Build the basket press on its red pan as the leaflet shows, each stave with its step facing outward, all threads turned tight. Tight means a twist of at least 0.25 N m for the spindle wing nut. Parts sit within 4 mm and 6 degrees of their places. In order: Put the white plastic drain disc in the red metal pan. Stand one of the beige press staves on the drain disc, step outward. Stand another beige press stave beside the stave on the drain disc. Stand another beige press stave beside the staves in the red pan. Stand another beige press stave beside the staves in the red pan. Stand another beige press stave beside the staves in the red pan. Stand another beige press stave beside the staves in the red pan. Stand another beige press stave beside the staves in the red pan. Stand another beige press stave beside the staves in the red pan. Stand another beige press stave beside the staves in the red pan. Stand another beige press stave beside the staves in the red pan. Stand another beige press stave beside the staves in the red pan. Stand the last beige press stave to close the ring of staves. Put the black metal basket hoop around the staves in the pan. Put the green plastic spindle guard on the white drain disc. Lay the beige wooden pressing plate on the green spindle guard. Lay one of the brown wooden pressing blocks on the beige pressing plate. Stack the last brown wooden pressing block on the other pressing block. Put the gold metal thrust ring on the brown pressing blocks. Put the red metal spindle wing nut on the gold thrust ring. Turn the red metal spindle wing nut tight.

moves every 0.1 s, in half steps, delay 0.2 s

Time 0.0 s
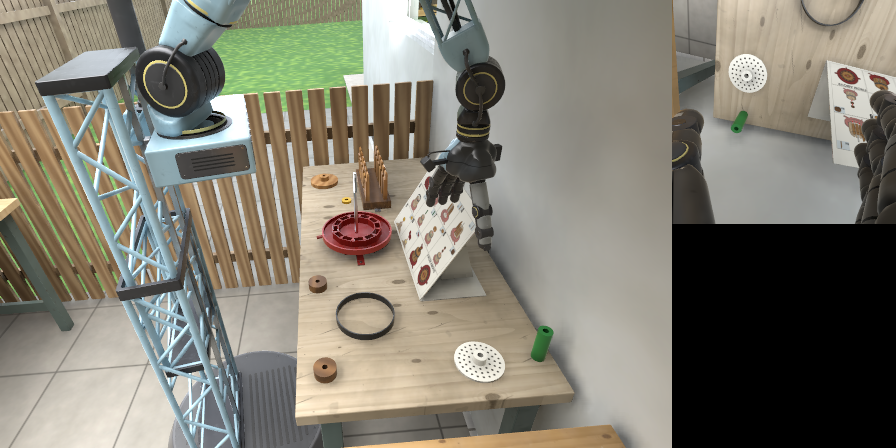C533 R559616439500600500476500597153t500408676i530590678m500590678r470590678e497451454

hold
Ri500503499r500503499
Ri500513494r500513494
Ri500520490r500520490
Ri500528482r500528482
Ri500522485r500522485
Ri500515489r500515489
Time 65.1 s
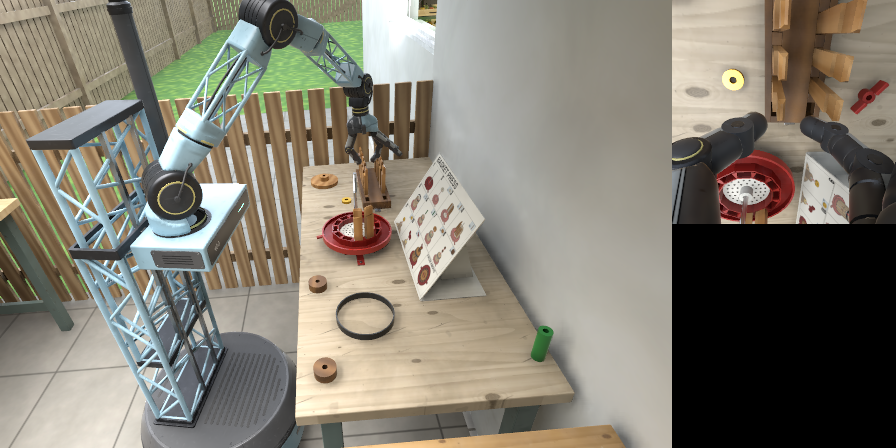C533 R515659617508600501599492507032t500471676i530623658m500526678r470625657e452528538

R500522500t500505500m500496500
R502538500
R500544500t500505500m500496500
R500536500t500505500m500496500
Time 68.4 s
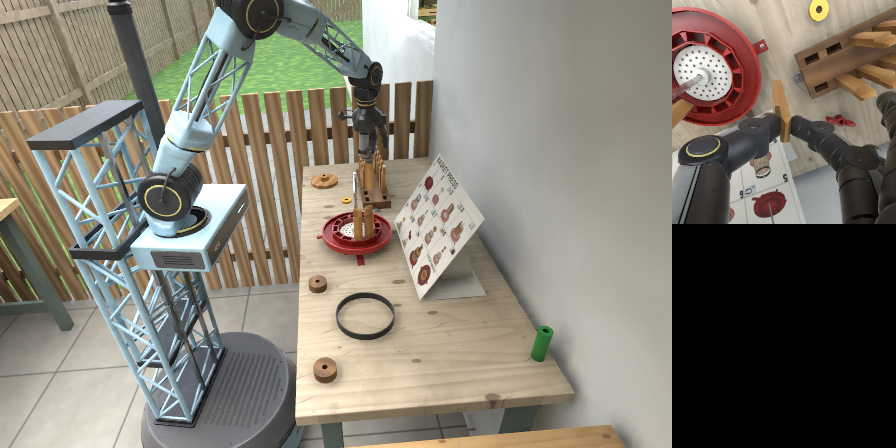C533 R517641581503600508532491594003t500487675i530595676m500513677r470595676e450515498

R504474424500426502500
R506474424498426502500
R506474426498426502500e502508430
R504472426500426502500
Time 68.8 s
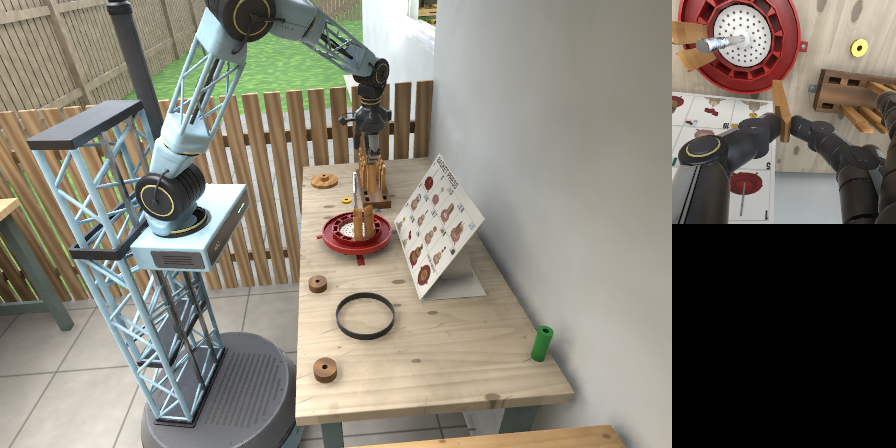C533 R517635565499600508477492597003t500487675i530595676m500513677r470595676e448514484

R506474424500426500500
R504478434500434500500
R502482448498446500500
R503488462498462502500
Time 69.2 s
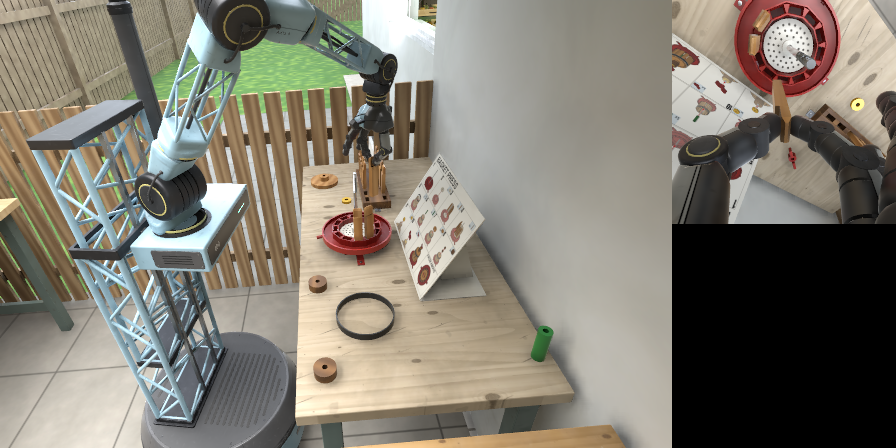C533 R518629549495600506429492570003t500487675i530595676m500513677r470595676e447515469

R503492476498478502500
R502496490500488500500
R500498496500496500500
R500500498
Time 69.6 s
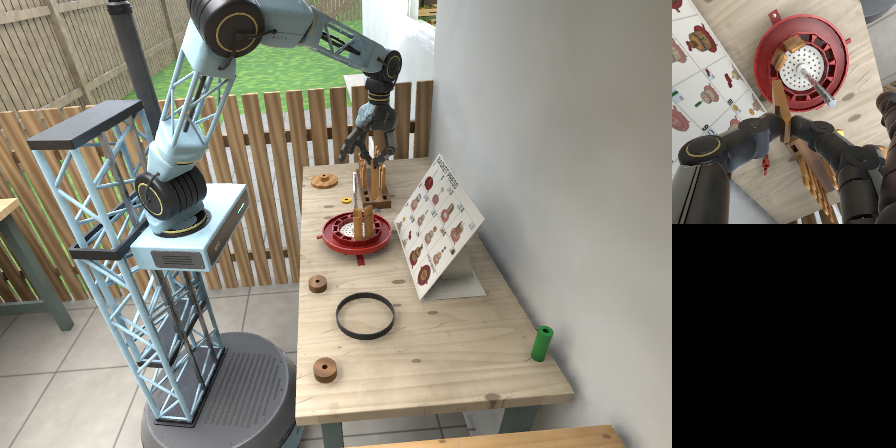C533 R519626540493600504411492545003t500487675i530595676m500513677r470595676e446517462

hold
hold
R500512500
R504530500500500502500
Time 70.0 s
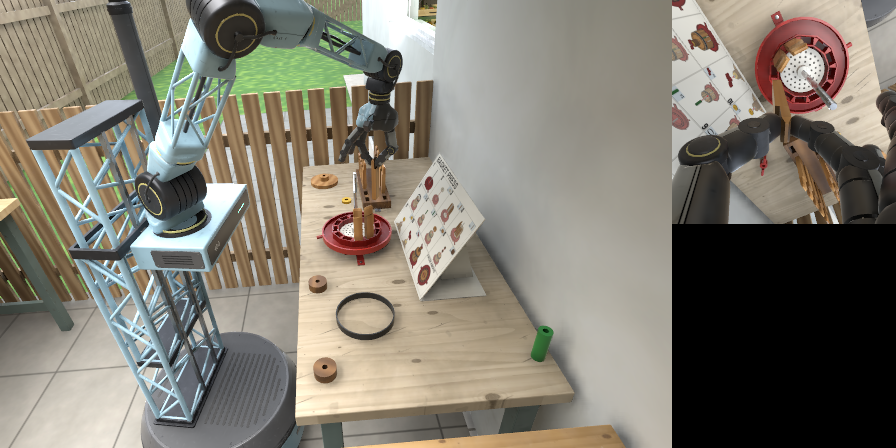C533 R519626539493600504410492543003t500487675i530595676m500513677r470595676e446517461

R504558500
R502582500
R498596500
R500598500
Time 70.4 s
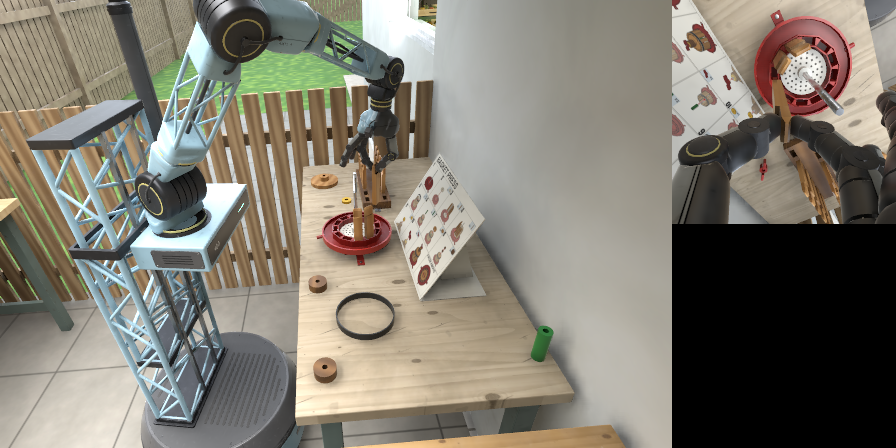C533 R519635539492600503410491544003t500487675i530595676m500513677r470595676e452521461

R498584500
R498562500e532528497
R498546498e524522495
R500536500e516516500
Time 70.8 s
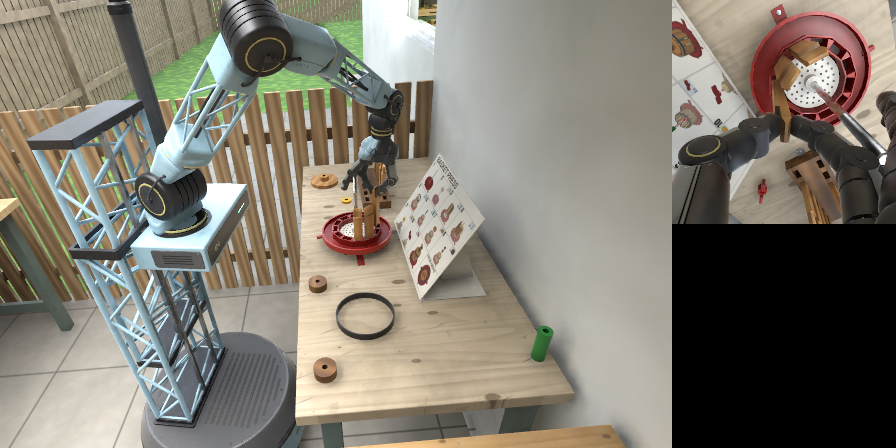C533 R519653539491600503410491544003t500487675i530595676m500513677r470595676e459527461

R500530500e512512504
R500528500
R500522500
hold
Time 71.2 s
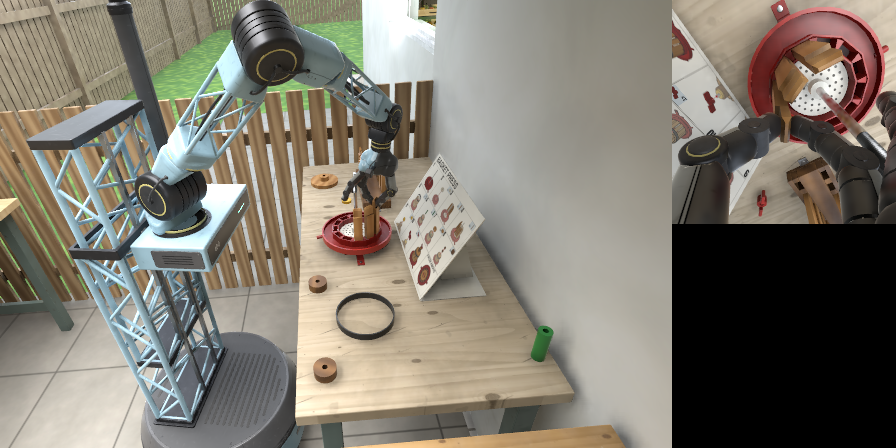C533 R519663539492600503410491544003t500487675i530595676m500513677r470595676e465531461

hold
hold
Rt500513495m500481492
R500502500t500506498m500490497
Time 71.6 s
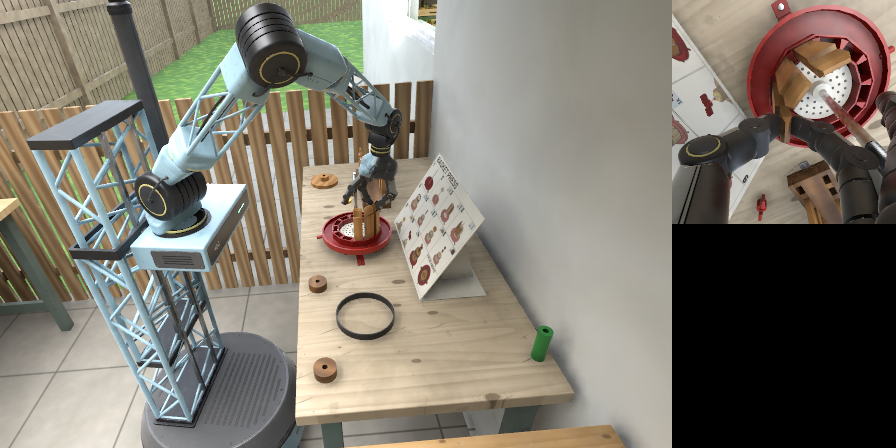C533 R519664539492600504410491543003t500487675i530595676m500513677r470595676e465532461

R500504498t500499500m500499500
Rm500501500
Rt500499500
R500500500m500500499
R500494500t500499499m500501499
R500472500t500494499i500504498m500505499r500504498
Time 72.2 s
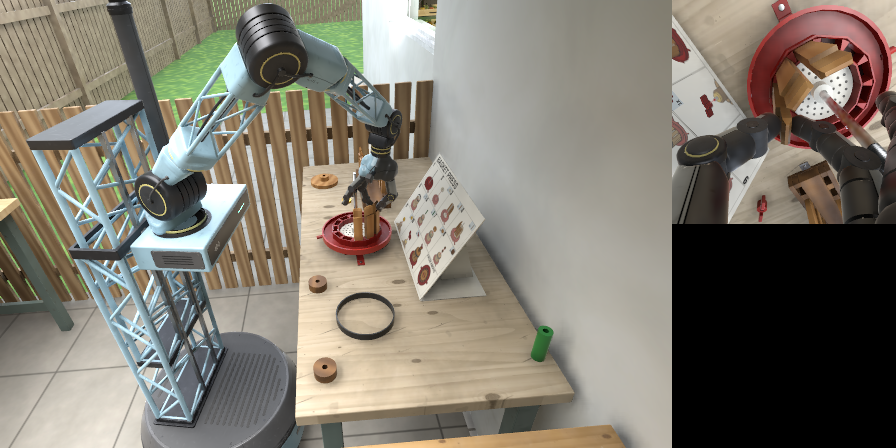C533 R519665539492600504410491544007t500485676i530595676m500515678r470595676e465532461

R500446500t500488500i500516491m500510500r500515492
R498412500t500487500i500520488m500511500r500520488
R502390504t500490501m500507501r500520488
R505390520500506502500i500514490r500516489
